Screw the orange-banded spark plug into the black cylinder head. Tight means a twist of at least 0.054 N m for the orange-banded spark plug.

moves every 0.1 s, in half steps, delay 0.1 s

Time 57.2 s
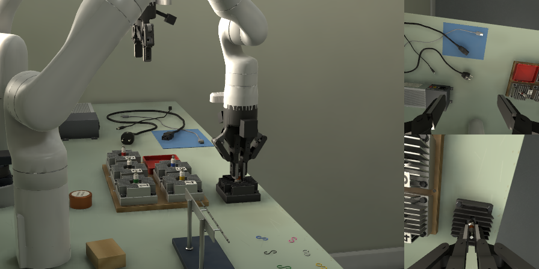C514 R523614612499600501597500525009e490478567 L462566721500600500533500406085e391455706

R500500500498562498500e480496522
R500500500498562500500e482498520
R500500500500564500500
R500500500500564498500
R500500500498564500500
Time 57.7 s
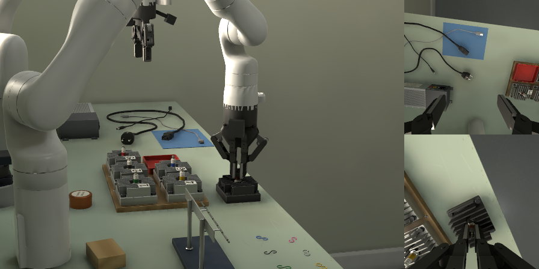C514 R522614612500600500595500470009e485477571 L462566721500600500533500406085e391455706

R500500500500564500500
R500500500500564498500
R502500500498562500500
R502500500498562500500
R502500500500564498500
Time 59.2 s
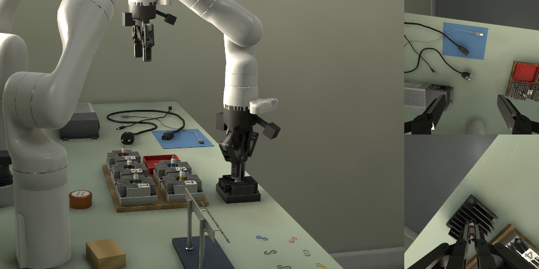C514 R522614612499600501434501425009e462486600 L462566721500600500533500406085e391455706

R502500500496528498500e476528532
Re492510510
hold
hold
R502500498500496500510
R502500498500488500509
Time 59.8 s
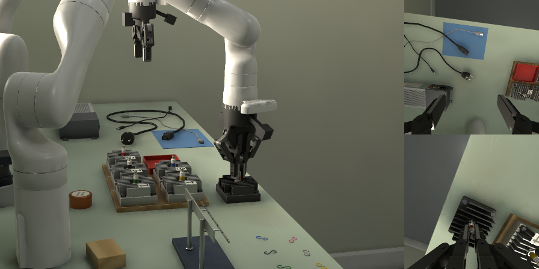C514 R522614612500600500420500440009e456493608 L462566721500600500533500406085e391455706

R500500498498460500500e522470468
R496502498498432500500e543448437
R500500500500420500500e553446425
R500498502500422500500e555456425
R500498502502424500500e553464429
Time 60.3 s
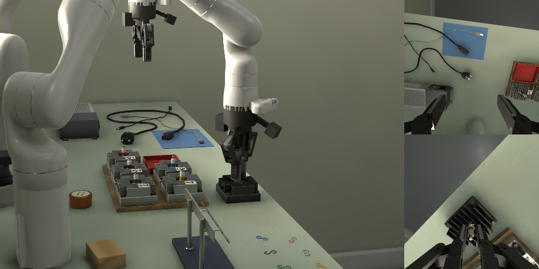C514 R523614612500600500453499412018e464484597 L462566721500600500533500406085e391455706

R500498500502426500500e553474433
R498498498500430500500e551482437
R500498502500434500500e541488448
R502500502500438500500
R500500500500438500500
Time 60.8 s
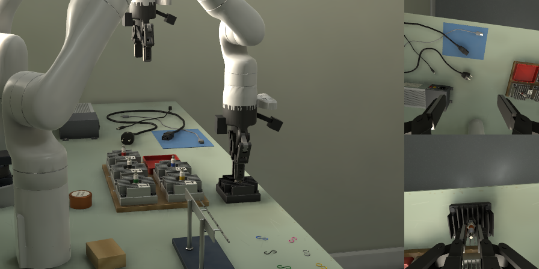C514 R523614612500600500527500404018e479478579 L462566721500600500533500406085e391455706

R498500500502436500500
R500500498500436502500
R500500500500438502500
R498500500500438500500
R500502498500436500500
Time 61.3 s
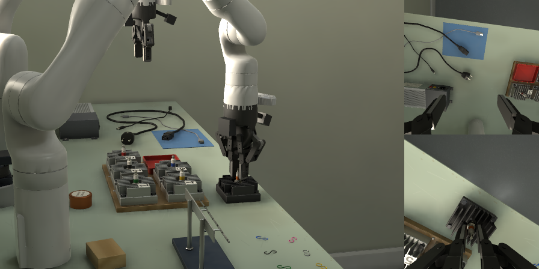C514 R523614612500600500578500437018e484477573 L462566721500600500533500406085e391455706

R500500500500436500500
R500500500500438500500
R498500500500436502500
R500500498500436502500
R502500500500438500500
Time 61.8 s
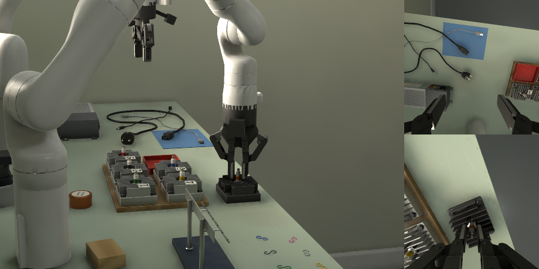C514 R522614612500600500600500495018e489478568 L462566721500600500533500406085e391455706

R500502502500438500500
R500502500500436500500
R500500498500436500500
R498500500500436502500
R500502500500432502500e540518464
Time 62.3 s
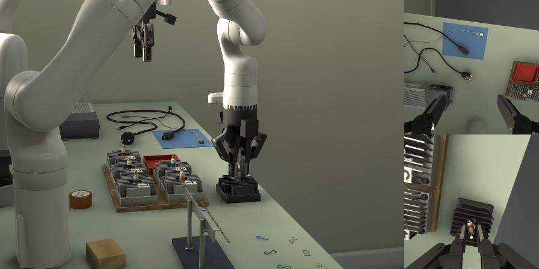C514 R522614612500600500584500554018e494480562 L462566721500600500533500406085e391455706

R502500498500428500500e555528447
R500500500500426500500e563538441
R500500502500424502500e567550441
R500502500500422502500e569562441
R502502500500428500482e565566447
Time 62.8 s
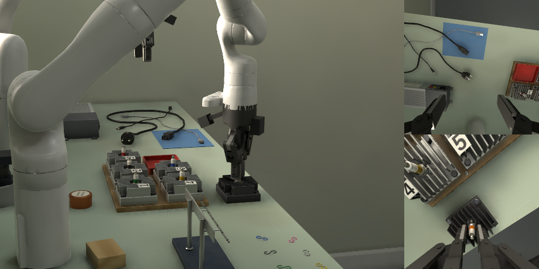C514 R522614612500600500536500593018e508488550 L462566721500600500533500406085e391455706

R502500500500458500500e540544470
R500502500500496500500e508510496
R498502502500538500500e472468524
R496504498498568500500e445442549
R496504500498578500500e433438561
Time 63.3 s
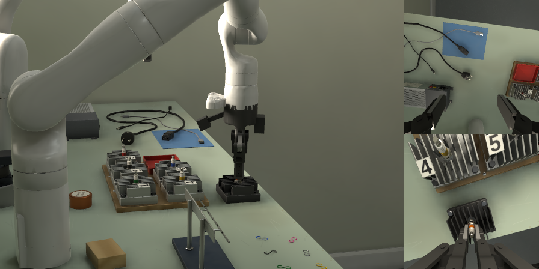C514 R523613612500600500515500599009e514494545 L462566721500600500533500406085e391455706

R496504500500578500500e431446563
R496502500500576500500e433456565
R498502500498574500500e435466565
R498502500498570498500e439476563
R498502502498566498500e451484553
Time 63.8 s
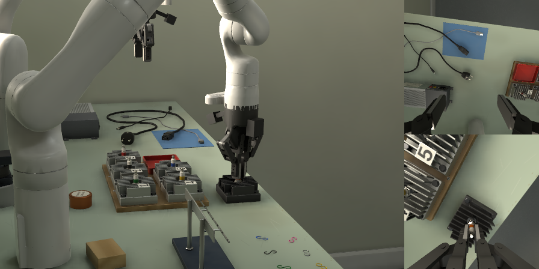C514 R523614612499600501577500563009e496480560 L462566721500600500533500406085e391455706

R498502502498564498500e464492538
R500502502498564500500e474496528
R500502502500564500500
R500502502500564498500
R500502502500564498500
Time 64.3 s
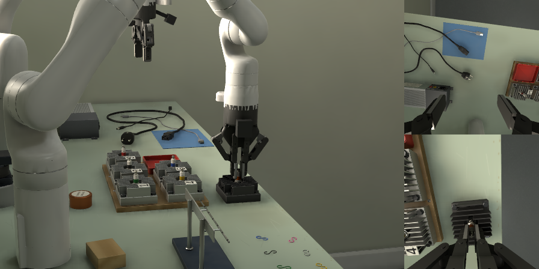C514 R522614612499600500600501505009e487478570 L462566721500600500533500406085e391455706

R500502502500564500500
R500502502500564500500
R500502502500564498500
R502502502498564500500
R502502502500564500500
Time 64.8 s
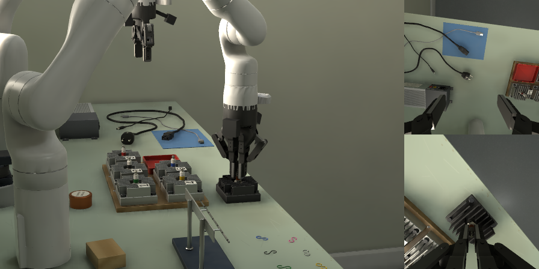C514 R522614612500600500581500441009e481477576 L462566721500600500533500406085e391455706

R502502502500564498500
R502502502500564498500
R502502500500564498500
R502502500498564498500
R502502500498564500500e466510542
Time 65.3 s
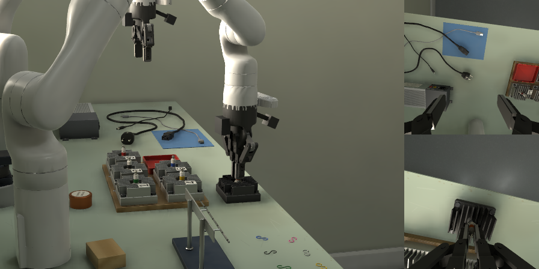C514 R522614612500600501531501405009e476478582 L462566721500600500533500406085e391455706

R502502500500564500500e455516557
R502502500498570498500e447524567
R502502498498574498500e445534573
R502502498498576498500e443544577
R502502498498578500500e443556581
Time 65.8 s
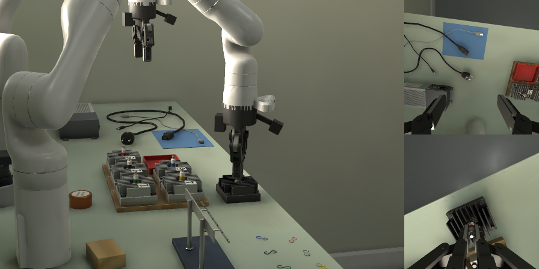C514 R522614612500600501473501404009e465482595 L462566721500600500533500406085e391455706

R502502498498580500500e445568581
R502502498496572498510e451570573
R502500498496540498509e471546544
R502502498498500500500e494510510
R498502500498460500500e522468470
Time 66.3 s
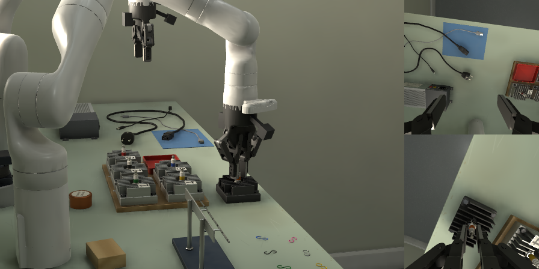C514 R523614612500600501421501438019e453496612 L462566721500600500533500406085e391455706

R498502498498432500500e541440438
R500498500500420500500e551436423
R500498500500420500500e555446423
R500496502500422500500e553456425
R500498500500424500500e555466429
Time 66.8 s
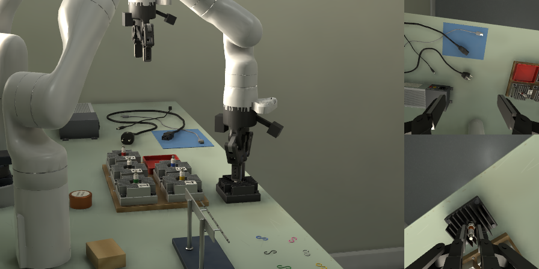C514 R522614612500600500476500403018e467482593 L462566721500600500533500406085e391455706

R500498500500426500500e555474431
R500498500502426500500e555480433
R500498500502426500500e551488439
R500500500500430500500e539494456
R500498502500436500500e526498472
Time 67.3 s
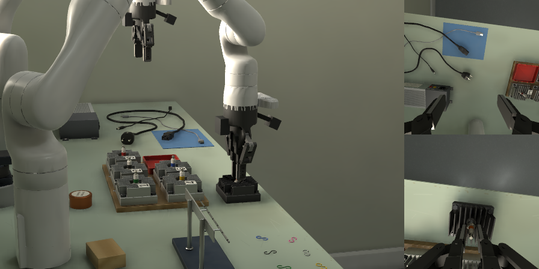C514 R523614612500600500540500408018e479478579 L462566721500600500533500406085e391455706

R500500500500438500500e520500478
R498502498500436502500e518500480
R498502500500436502500
R500500500500438500500
R500500498500438500500
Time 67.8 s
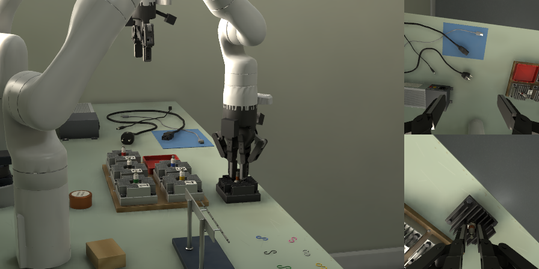C514 R522614612500600500586500450018e485478573 L462566721500600500533500406085e391455706

R498500498500436502500
R500502500500436502500
R500500502500436500500
R500500500500438500500
R500500498500438500500
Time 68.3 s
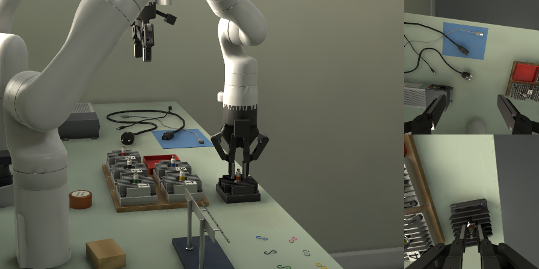C514 R523614612500600500600500509018e490478567 L462566721500600500533500406085e391455706

R500502498500436502500
R498502500500436502500e540516464
R500502500500434500500e553526447
R500500500500430500500e561534441
R500500500500426502500e563544441
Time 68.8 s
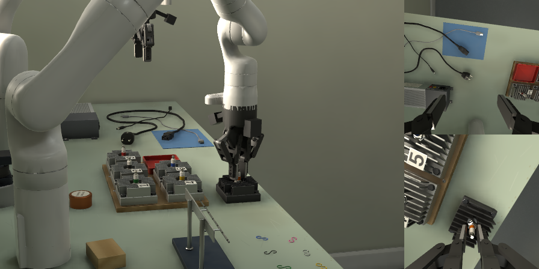C514 R522614612500600500570500571018e502484555 L462566721500600500533500406085e391455706

R502500500500426502500e565552443
R500502500500424500500e567564445
R500502502500424500482e567574449
R500502500500448500500e548560465
hold
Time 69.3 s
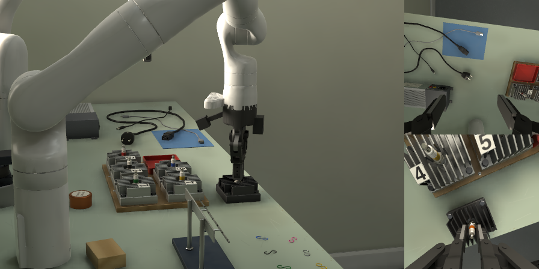C514 R523614612500600500507500600018e519500541 L462566721500600500533500406085e391455706

R498502500500520502500e486482514
R498502500498556502500e454446539
R496502500498576500500e437430555
R496502500500580500500e431434559
R498502500500576500500e433446561
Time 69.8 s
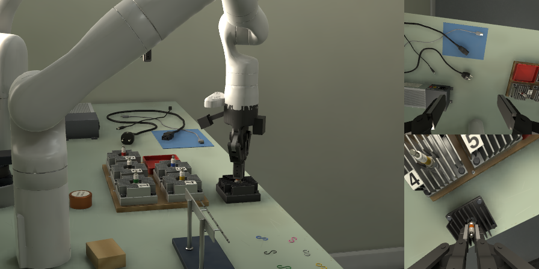C514 R523614612500600500538500593009e511491547 L462566721500600500533500406085e391455706

R498502500498574498500e433456565
R498502500498572498500e435464565
R498502500498568498500e441474561
R498502500498564498500e447482555
R500502502498564500500e460490542
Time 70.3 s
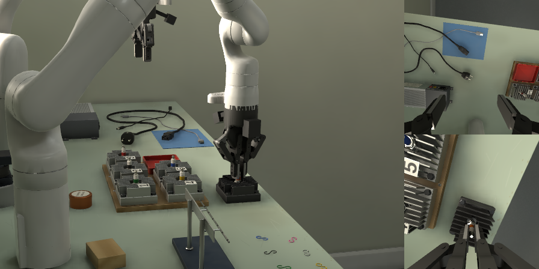C514 R523614612499600500589500546009e494480563 L462566721500600500533500406085e391455706

R500502502498564500500
R500502502500564498500
R500502502500564498500
R500502502500564500500
R500502502500562500500
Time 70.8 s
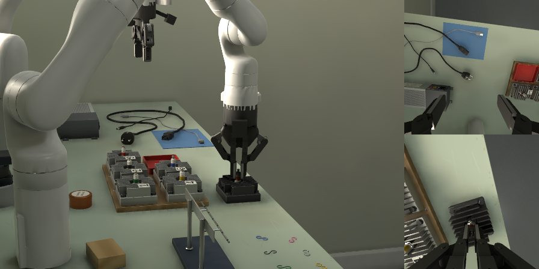C514 R522614612500600500599500485009e486478571 L462566721500600500533500406085e391455706

R500502502498562498500
R500502502498564498500
R502502502500564500500
R502502500500564500500
R502502500500564500500
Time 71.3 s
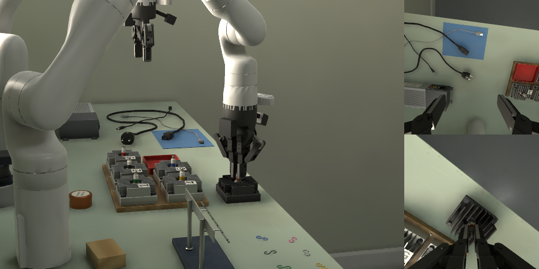C514 R522614612500600500567500426009e480477577 L462566721500600500533500406085e391455706

R502502500500564500500
R502502500498562500500
R502502500498562498500
R502502500500564498500e470508534
R502502500500568500500e459514552
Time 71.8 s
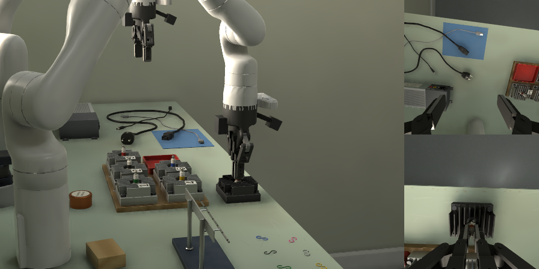C514 R522614612500600500519500402009e476478581 L462566721500600500533500406085e391455706

R502502498498574500500e447524567
R502502498498576500500e443532573
R502502498498576498500e441542577
R502502498496578498500e441552581
R502502498496578500500e443564581
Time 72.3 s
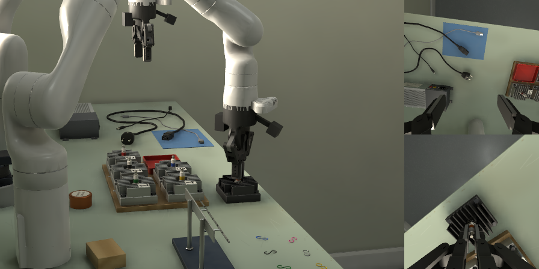C514 R522614612500600501450501413009e463484598 L462566721500600500533500406085e391455706

R502500498498554500500e461552558
R502500498498522498500
hold
R502500498498500500500
hold
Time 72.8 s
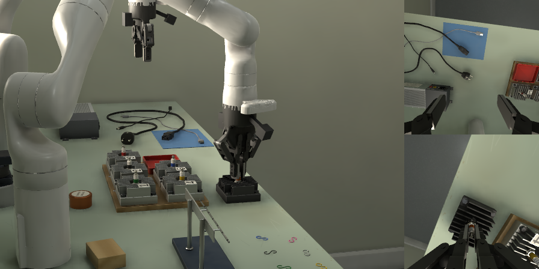C514 R522614612500600501420500439009e455494610 L462566721500600500533500406085e391455706

R502500498498500500510
R502500498500498500509
R502500498500494500500
R496502498498470500500e516476476
R498502500498440500500e537452446
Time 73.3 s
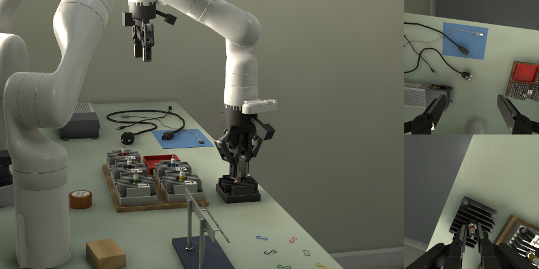C514 R523614612500600500421500438018e455494609 L462566721500600500533500406085e391455706

R500498500500424500500e551444427
R500498500502422500500e555450425
R498498502502422500500e555460425
R500498500500424500500e557470429
R500498502500428500500e553478433
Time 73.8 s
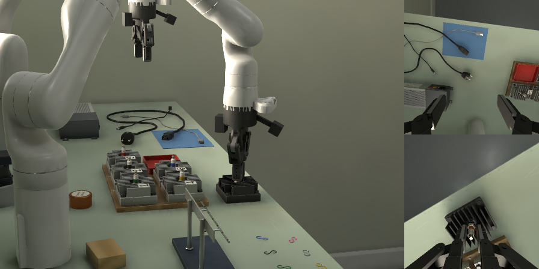C514 R522614612500600500477500403018e468481592 L462566722500600500533500406085e391455706

R500498500500434500500e545486445
R500500500500436500500
R500498500502436500500
R500500500502436502500
R500500500500438500500
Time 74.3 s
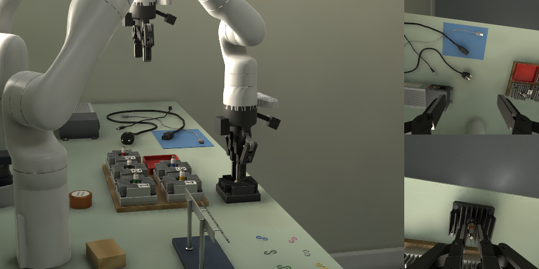C514 R522614612500600500548500412018e480477577 L462566721500600500533500406085e391455706

R500502500500438500500
R498500500500436500500
R502500498500436500500
R498500500500436502500
R500500500500438502500
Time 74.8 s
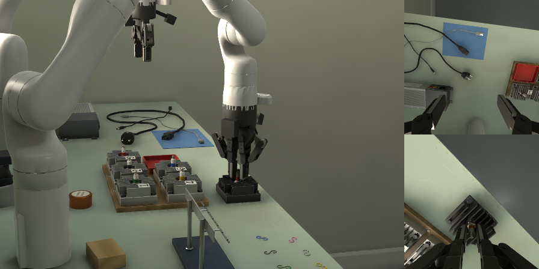C514 R522614612500600500587500451018e484477573 L462566721500600500533500406085e391455706

R500500500500438500500
R500500500500436500500
R500502498500436500500
R500502500500436500500
R500502500500436502500
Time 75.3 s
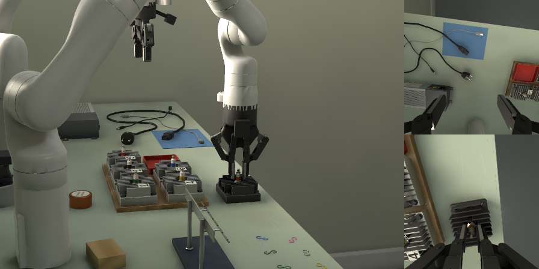C514 R523614612500600500599500511018e489478568 L462566721500600500533500406085e391455706

R500500500500438502500
R500500498500438500500
R498500500500436500500
R500500500500436500500e528512472
R502500500500436500500e544522457
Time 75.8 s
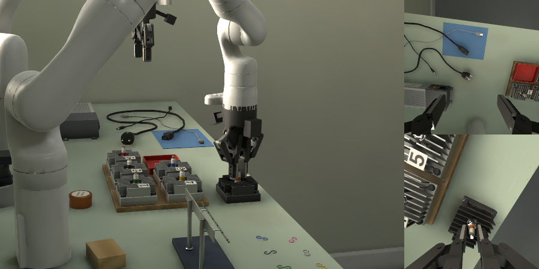C514 R522614612500600500575500566018e495480562 L462566721500600500533500406085e391455706

R500502500500436502500e555532449
R500500500500430502500e561542445
R500500500500426500500e565552443
R500500500500436500482e559554451
R500502500500468500500e532534474
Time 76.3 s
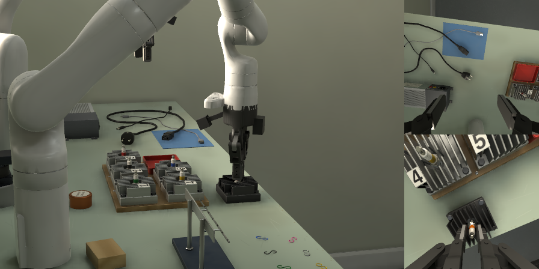C514 R522614612500600500518500598018e509489549 L462566721500600500533500406085e391455706

R500502500500504500500e500502502
R500502498500542500500e466468530
R498502498498568500500e443448553
R498502498498576500500e435450561
R498502500500572500500e437458559
